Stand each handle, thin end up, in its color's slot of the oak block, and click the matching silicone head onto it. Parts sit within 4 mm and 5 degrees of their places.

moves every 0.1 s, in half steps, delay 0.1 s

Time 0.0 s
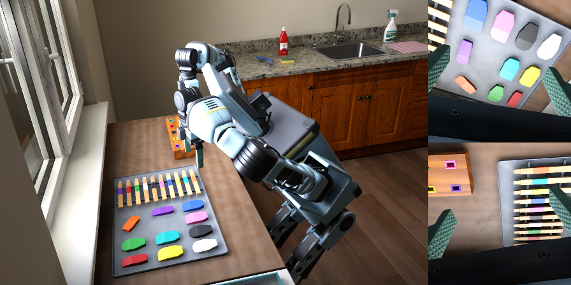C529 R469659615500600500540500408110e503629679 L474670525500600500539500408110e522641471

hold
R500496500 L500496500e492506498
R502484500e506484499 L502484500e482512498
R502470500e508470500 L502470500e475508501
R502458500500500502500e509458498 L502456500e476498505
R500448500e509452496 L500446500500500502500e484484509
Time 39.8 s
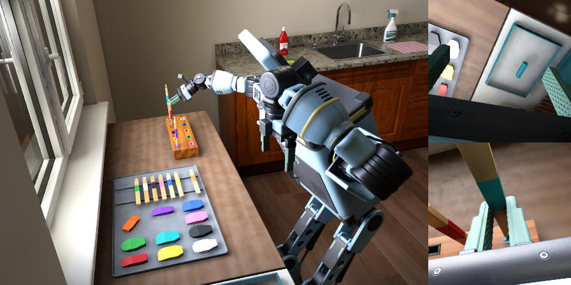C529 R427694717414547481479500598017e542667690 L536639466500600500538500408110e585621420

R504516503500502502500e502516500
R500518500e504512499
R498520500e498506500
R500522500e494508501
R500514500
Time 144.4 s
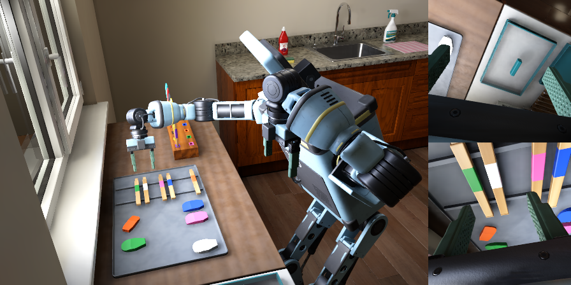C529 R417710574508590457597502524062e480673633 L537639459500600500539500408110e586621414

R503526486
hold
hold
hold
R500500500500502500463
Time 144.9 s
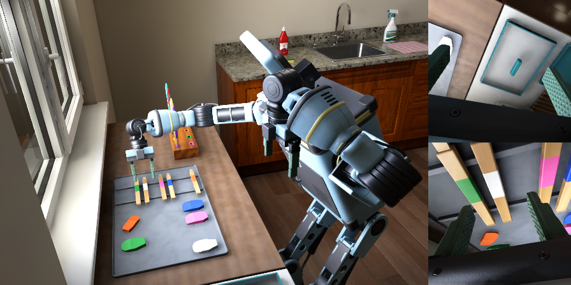C529 R417717571510588454597501523062e480676631 L537639459500600500539500408110e586621414

hold
hold
hold
hold
hold
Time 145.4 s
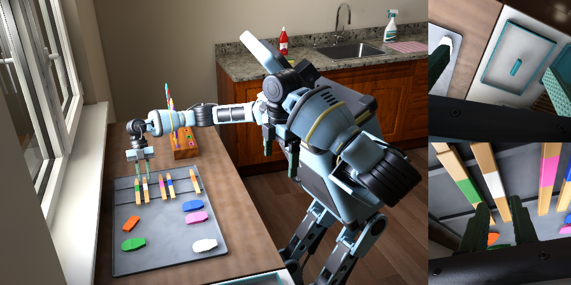C529 R417717571510588453598501522025e480676631 L537639459500600500539500408110e586621414

R500502500
R500506492
R501512484500498502500
R502516482
R503520484
R503524484
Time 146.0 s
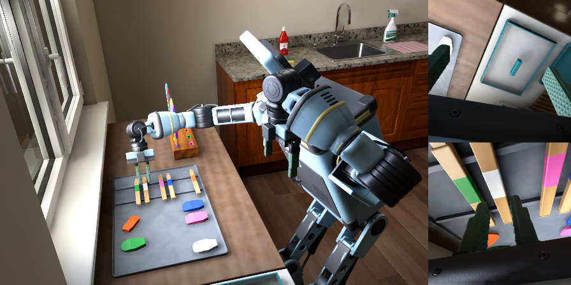C529 R417719569510588453597502523025e480677630 L537639459500600500539500408110e586621414

R502528482
R503526484
R502522488
R502514492
R501510496
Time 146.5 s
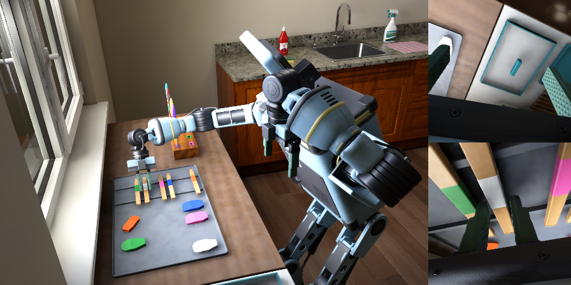C529 R418726564510588453597501523025e480680628 L537639459500600500539500408110e586621414

hold
hold
hold
R500500498500500500475
hold
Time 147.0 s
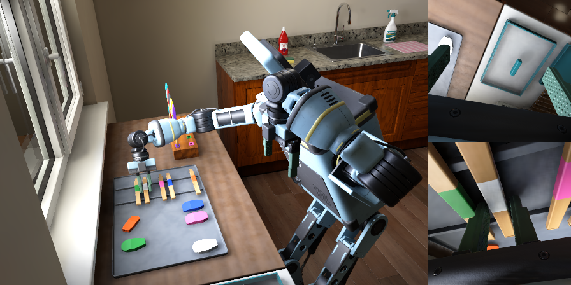C529 R418727564509588453597502523025e480681628 L537639459500600500539500408110e586621414

R500500500
hold
R500484500
R500456500
R485428515507496508500
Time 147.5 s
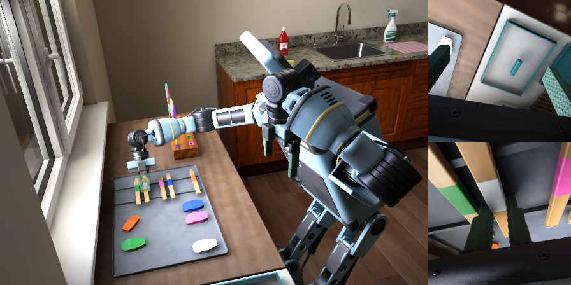C529 R418725564510588453597501523017e480681628 L537639459500600500539500408110e586621414

R458416542516488520500
R442410563525482528500
R439408575528480532500
R445410578529480537500
R450406583529480539500
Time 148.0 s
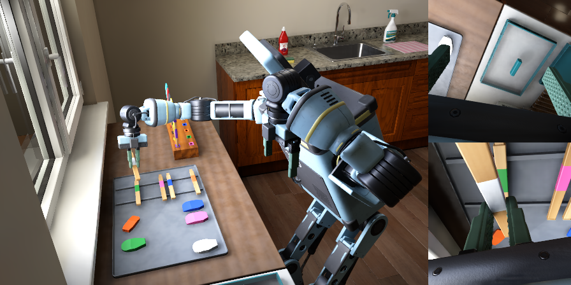C529 R406701578494595470591518537017e477667627 L537639459500600500539500408110e586621414

R458408583527480538500
R465406587524480540500
R475406589522478539500
R483404590522478539500
R493408591523478537500
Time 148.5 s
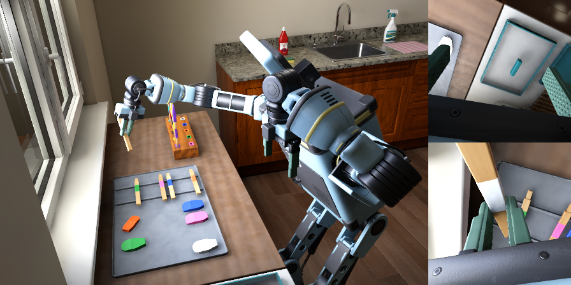C529 R396676602462592488571537560017e481656637 L537639459500600500539500408110e586621414

R505410593521478537500e544480571
R515414593519478535500e554486575
R523418597517476534500
R533424597518476532500
R541430596519478528500
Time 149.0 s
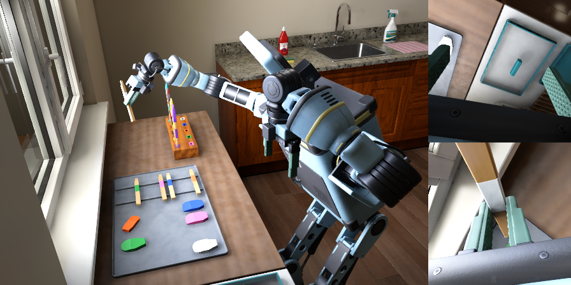C529 R400652627435575493542543580017e494652656 L537639459500600500539500408110e586621414

R549438596517478526500
R556446595515478524500
R561456599518478522500
R565464599518478520500
R569474598517480518500
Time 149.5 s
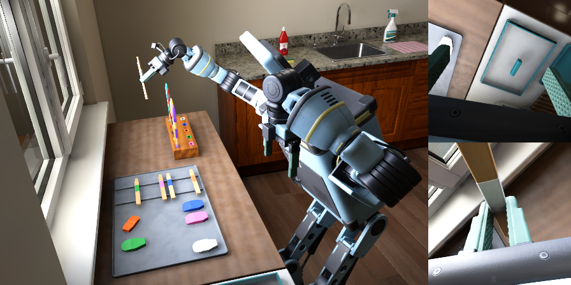C529 R414637654420559490514535593017e513655672 L537639459500600500539500408110e586621414

R572486597515482515500
R576500598518482514500e587526533
R574514597518482514500e583530525
R570530596516484512500e574530520
R564544595515486507500
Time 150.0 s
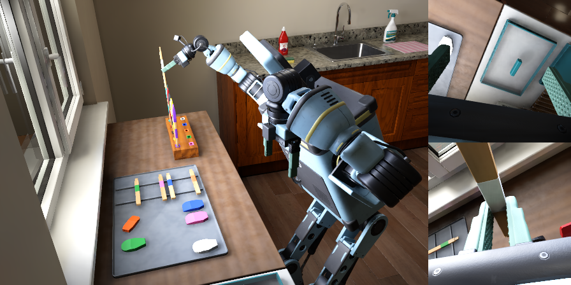C529 R434637682414549485494520598017e536661682 L537639459500600500539500408110e586621414

R556560592515488505500
R549574588515488505500
R540586582513490505500e543538499
R527596575509492504500e529540496
R515604566509494504500e517534497
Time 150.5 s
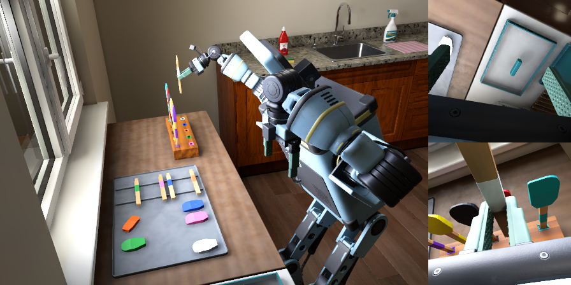C529 R447656705413546482483507598017e552670684 L537639459500600500539500408110e586621414

R504610560508494502500e508532493
R495610552506496501500e489530496
R487608544506496501500
R481596533
R477570512
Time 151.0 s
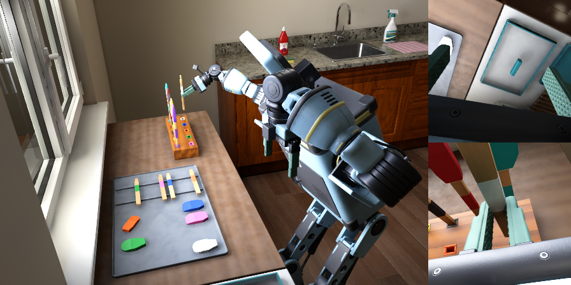C529 R446686720413545481479501598017e552678683 L537639459500600500539500408110e586621414

R482542498
R490516498
hold
hold
R502500500502500500500
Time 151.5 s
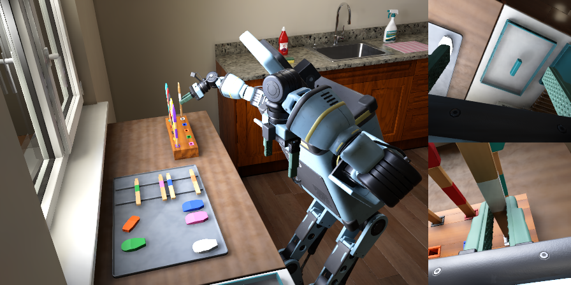C529 R443693721413545481479500598017e549680682 L537639459500600500539500408110e586621414

hold
hold
R502506500
R504514501
R502518502
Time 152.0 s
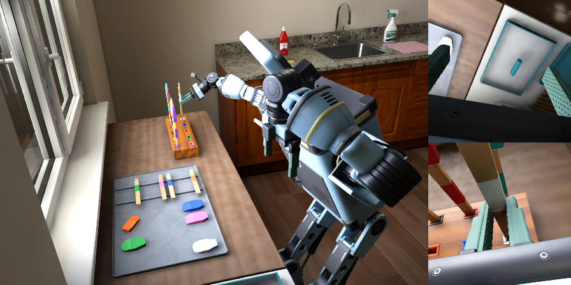C529 R443694721413545481479499598017e550680682 L537639459500600500539500408110e586621414

R500518500e504498501
R500522500e506494501
R502522500e506496501
R502514500
hold
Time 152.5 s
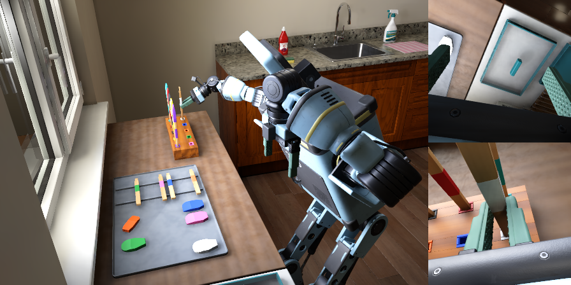C529 R443700721413545481479499598017e551680682 L537639459500600500539500408110e586621414

hold
R500516500
R500530500
R500532500
R500528500
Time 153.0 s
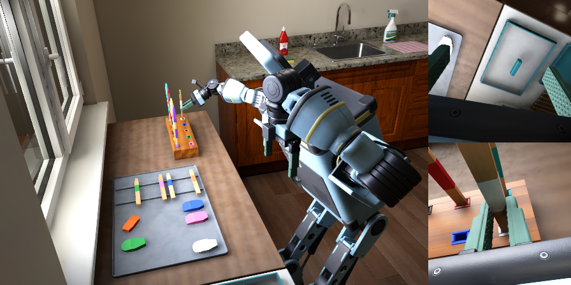C529 R443704721413545481479499598017e551681682 L537639459500600500539500408110e586621414

R500520500e502496500
R500514500e502492502
hold
hold
hold
R500504500498500498510
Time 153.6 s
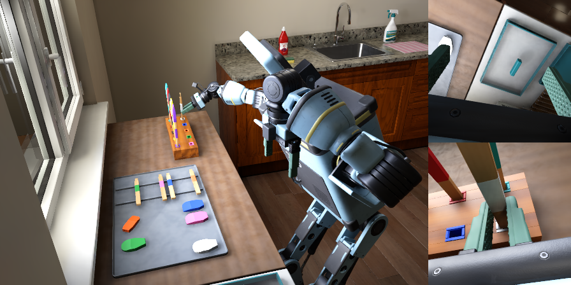C529 R443707721413545482479499598017e551681682 L537639459500600500539500408110e586621414

hold
R500500500500500500500
hold
R504498501
R525488505
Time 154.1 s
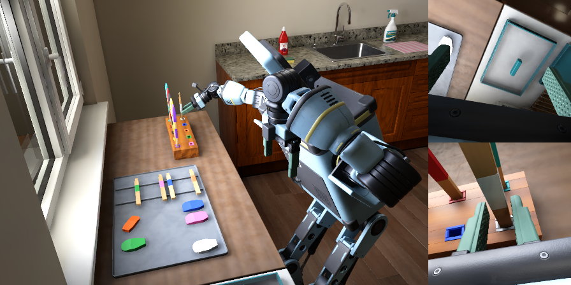C529 R443708721413546481479500598027e551681682 L537639459500600500539500408110e586621414

R546472504
R548446477499498496500
R534424446500494492500
R516416424499490487500e540458504
R504416411497490485500e523456505
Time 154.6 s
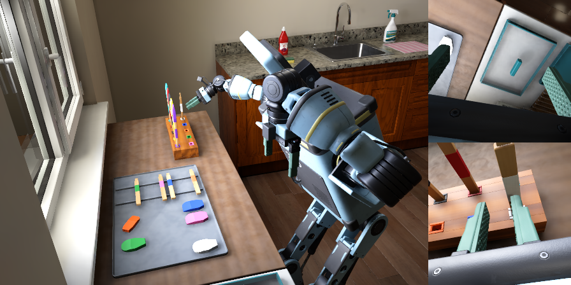C529 R453697716415548480477501597027e562676683 L537639459500600500539500408110e586621414

R497418407495490485500e509452504
R493422407495492485500e501450504
R488424403493492484500e483458505
R484424399491494484500e473460504
R481432398490496481500e458462504
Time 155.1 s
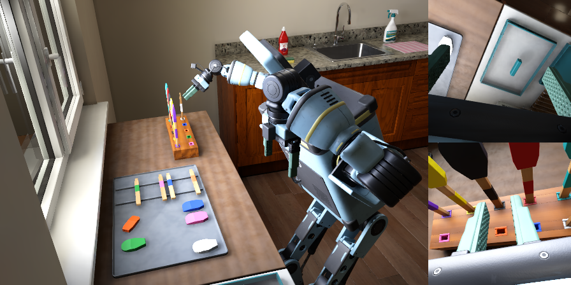C529 R452675691424559471470508595027e565664684 L537639459500600500539500408110e586621414

R476436399490496481500e451464502
R472442398488498479500e433470500
R469442395486502479500e423474496
R463450394486504479500e408486491
R459458391485506476500
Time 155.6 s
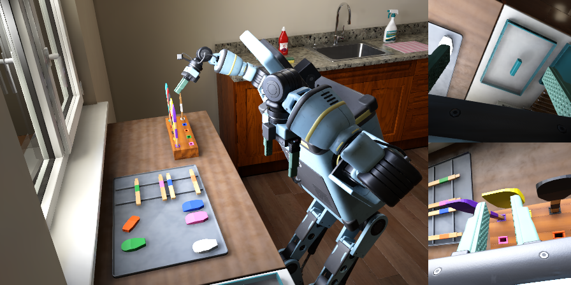C529 R446657663437568463471524593027e549655684 L537639459500600500539500408110e586621414

R455464392483510474500
R451476392483512472500
R447484391483516472500
R446494388482520470500
R445506392482524468500
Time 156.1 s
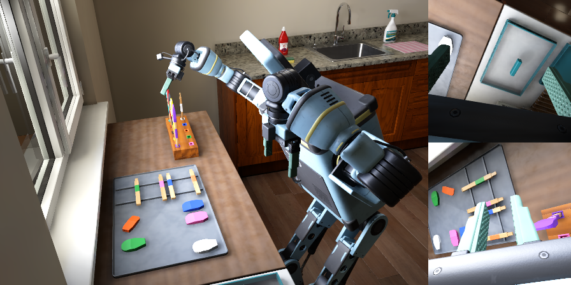C529 R434649633452577457488543590027e517656675 L537639459500600500539500408110e586621414

R445520394483528466500
R446534399483532464500
R447546403485534462500
R450560408488536461500
R455572413488538459500
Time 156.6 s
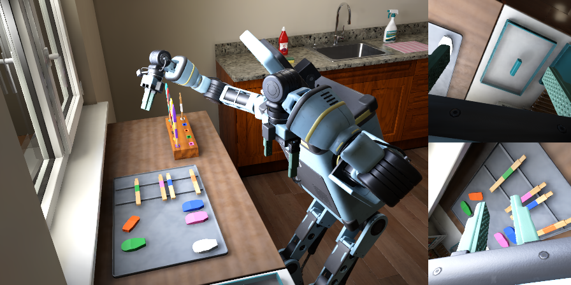C529 R420655605468583455528554579027e492658654 L537639459500600500539500408110e586621414

R461584424489540457500
R466594429491542455500
R472602439493542456500
R479608444495540456500
R487612454497538456500
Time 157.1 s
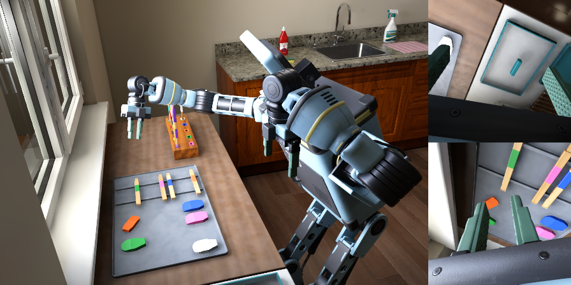C529 R409679584488589455574538555027e480664635 L537639459500600500539500408110e586621414

R492616460497538456500
R497612467498534461500
R502604470499530465500
R505580475500518480500
R505554477
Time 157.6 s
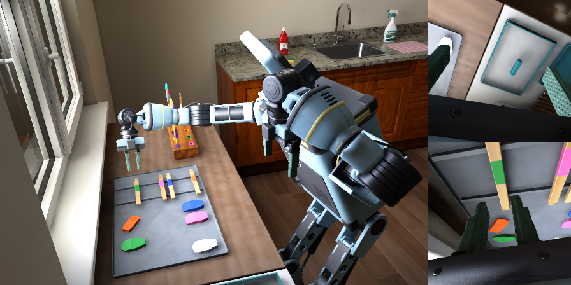C529 R407709573508588454597504526027e476673620 L537639459500600500539500408110e586621414

R503526486500500500500
R501508496
hold
hold
R502506490
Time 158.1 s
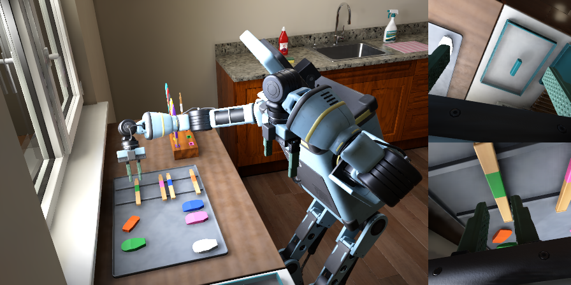C529 R408717570510588454597501523027e476676618 L537639459500600500539500408110e586621414

R504514482
R505518478
R502520480
R502526482
R503530484
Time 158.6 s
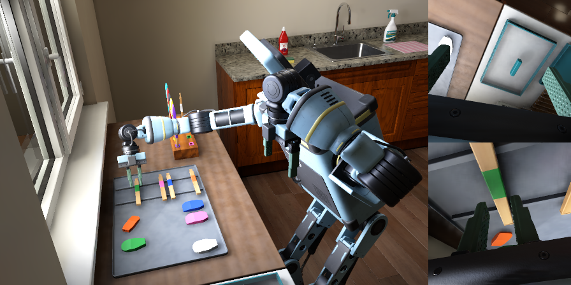C529 R409721565510588454597501523027e476678616 L537639459500600500539500408110e586621414

R505526487
R502520488
R502514492
R501512496
R500506498
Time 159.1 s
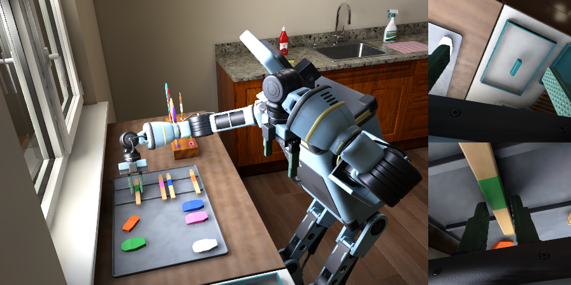C529 R410727562510588454597501523027e477681615 L537639459500600500539500408110e586621414

hold
hold
hold
R500500500500500500473
hold
hold
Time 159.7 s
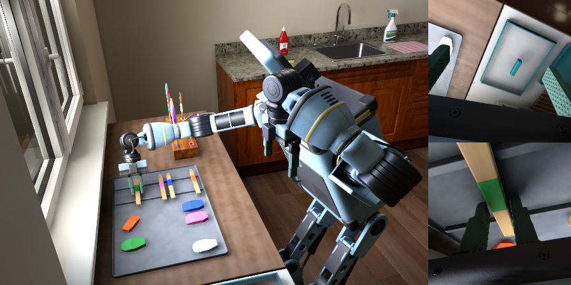C529 R410727562510588454597501523019e477681614 L537639459500600500539500408110e586621414

hold
R500490500
R500472500
R498452500500502502500
R498438500499504504500
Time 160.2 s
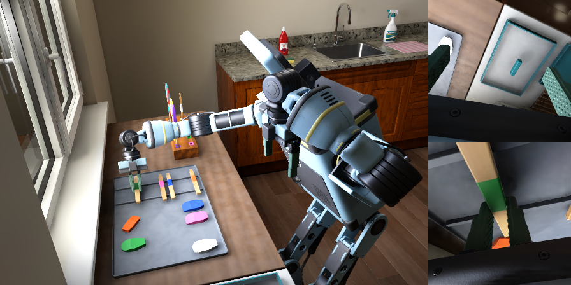C529 R410723562510588454597502523017e477680615 L537639459500600500539500408110e586621414

R500440500
R500452502500498498500
R500470500501496496500
R500488498
hold
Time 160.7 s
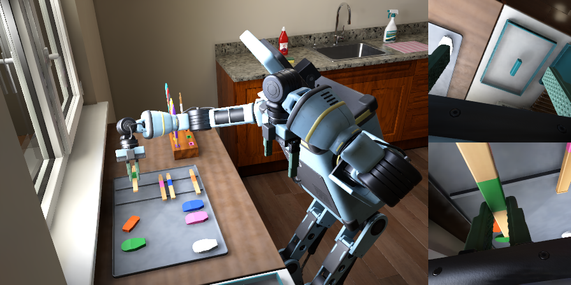C529 R409711562509588454597502523017e476674616 L537639459500600500539500408110e586621414

hold
hold
R500500500 B499502500
B496508500
B493516500
R505496497 B489523500
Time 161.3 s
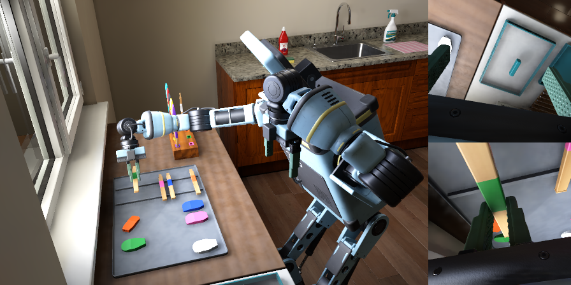C529 R411712561510588453597501523017e477674615 L538639458501600500539499408110e588621413

B487528500
B485531500
B486530500
B487527500
B490520500
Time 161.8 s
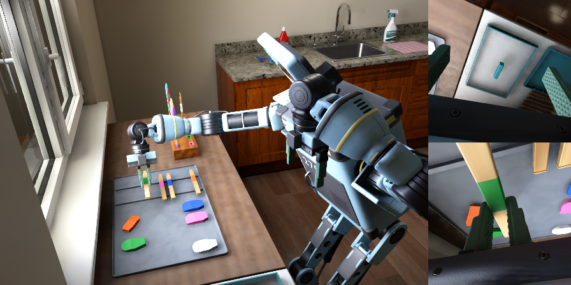C529 R424711549509588454597502523017e489674604 L552639446500600500539500408110e600621402

B494513500
hold
hold
hold
hold
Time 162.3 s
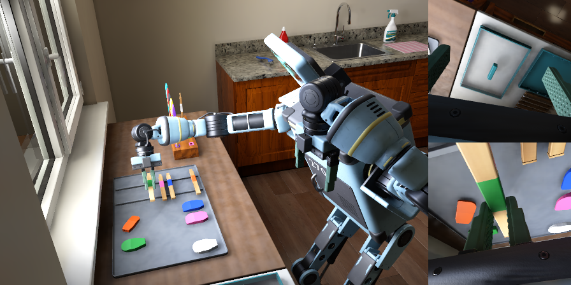C529 R428711545509588454597502523017e494674599 L555639443500600500539500408110e605621397

hold
hold
hold
hold
hold
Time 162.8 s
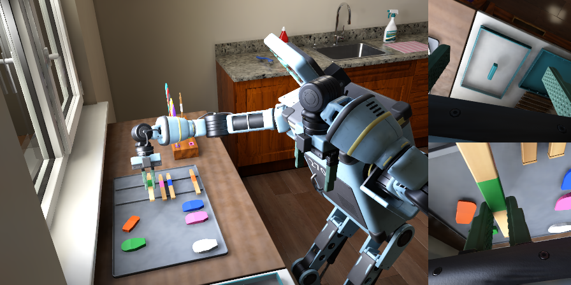C529 R428711545509588454597502523017e494674599 L555639443500600500539500408110e605621398

hold
R505488526501494513500
R509474555503488525500
R515460583502484537500
R523452597505478546500
R530444602506472550500
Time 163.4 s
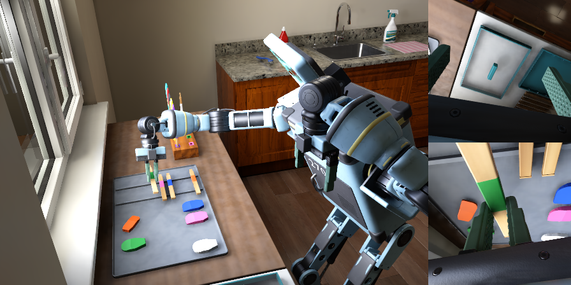C529 R430706556497590456594518530017e498675615 L555639443500600500539500408110e605621397

R536440602508468551500
R543438599510464549500
R547438596512462548500
R552438593516462548500
R557440588521460547500
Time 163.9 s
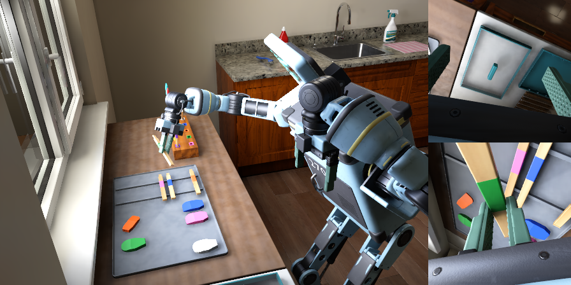C529 R440690583468585458562553558017e519668646 L555639443500600500539500408110e605621397

R562444586523460546500
R562454586526462542500
R561462590532466541500e633424540
R558472596536468542500e632440526
R549486606536472542500e628460515
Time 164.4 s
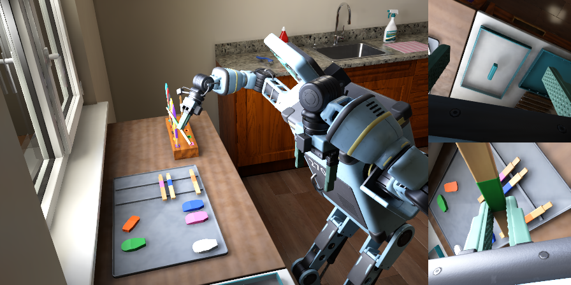C529 R456677607447576462513552585017e552648664 L555639443500600500539500408110e605621397

R537500616538478543500e619480507
R520516621536484540500e595504504
R506528620531488537500e571524503
R493538623528494534500e546540504
R483542619524498532500
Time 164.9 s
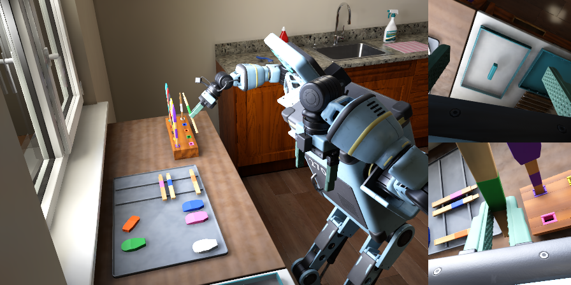C529 R464678638425561473482520596017e580645667 L555639443500600500539500408110e605620397

R477544610519498526500
R473548601516500522500
R473548562509500514500
R475544519
R484528499
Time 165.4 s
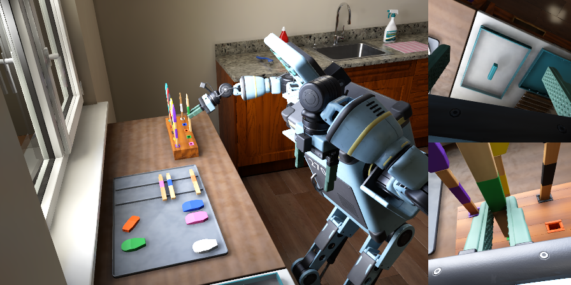C529 R457690665413546481479500598017e582660668 L555639443500600500539500408110e605620397

hold
hold
hold
R500504500
R500508498500500502500
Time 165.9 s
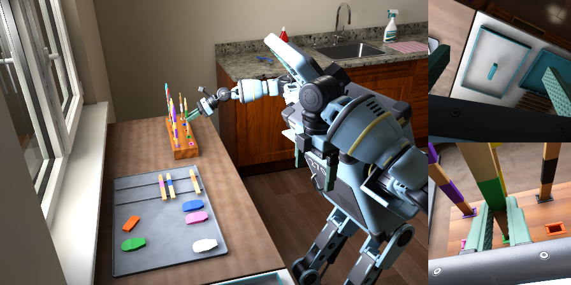C529 R455694665413546482479500598017e580661668 L555639443500600500539500408110e605620397

R502512498
R502516500
R500522500
R500522500
R500514500
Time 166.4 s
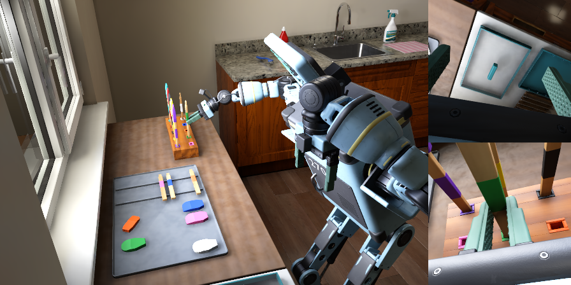C529 R455698665413545481479500598017e580662668 L555639443500600500539500408110e605620397

Re500506500
hold
hold
R500516500
R500530500
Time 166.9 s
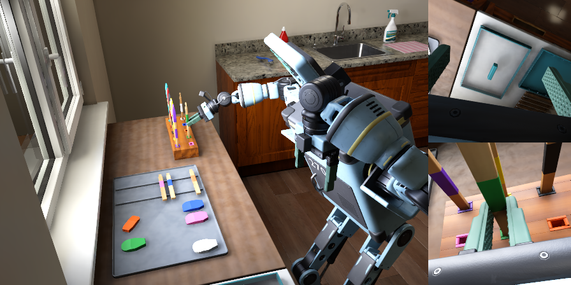C529 R455700665413545482479500598017e580663668 L555639443500600500539500408110e605620397

R500532500
R500528498
R500520498
R500514498
hold
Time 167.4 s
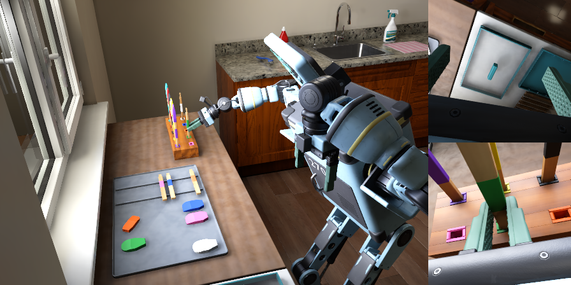C529 R455707665413545482479499598017e579666668 L555639443500600500539500408110e605620397

hold
R500502500500500498510
hold
hold
hold
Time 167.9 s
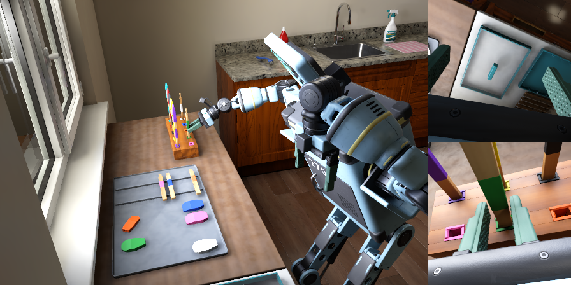C529 R455708665413546482479499598027e579666668 L555639443500600500539500408110e605620397

R504496501
R525486505
R545476501496498499500e546504495
R536478463486492489500e527494498
R514486415474486478500
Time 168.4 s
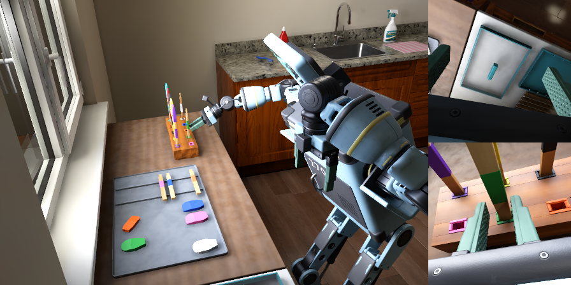C529 R460705665413546481479500598027e584666668 L555639443500600500539500408110e605620397

R494498384466488466500
R485504374462494459500
R487508377463502453500e428462501
R491508386465508452500e427474497
R496508395469516451500e432478494
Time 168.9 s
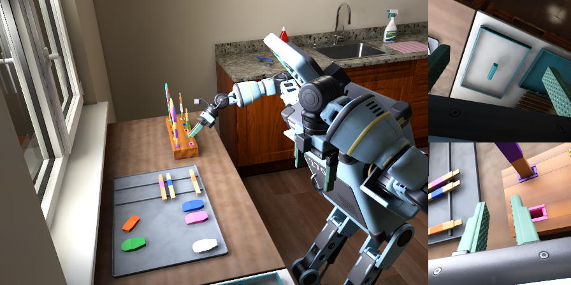C529 R460704637432561459478537590027e573656668 L555639443500600500539500408110e605620397

R497510405473520452500
R500508414477524452500
R502510421480528449500
R503510425482532447500
R504508431486534448500
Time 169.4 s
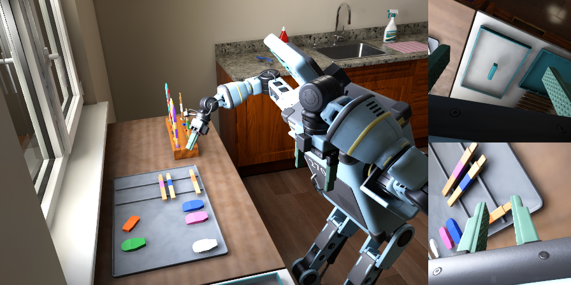C529 R460707611457577453518559579027e555653666 L555639443500600500539500408110e605621398

R506508440488536449500
R507510446490538449500
R508508453492540449500
R509508457494538450500
R510508463494538450500
